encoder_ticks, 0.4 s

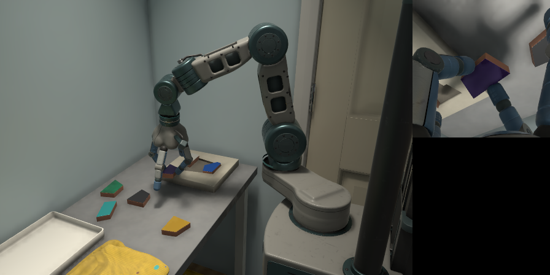R joints 36 -59 5 117 10 54 7, 514 -4 78, 9 -7 -99, 99 15 8, 29, tips 0 -24 156, 99 0 155, 0 25 157, -99 0 155. Torso joints 471. Camera -20 801 579, 42 -82 -38, -89 -45 -2
2459,1371,2104,3384,2163,2665,2123,29,0,-24,156,99,0,155,0,25,157,-99,0,155,471

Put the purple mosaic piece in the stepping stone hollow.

2534,1444,2122,3376,2160,2625,2061,15,0,-17,154,97,0,156,0,12,151,-97,0,156,470
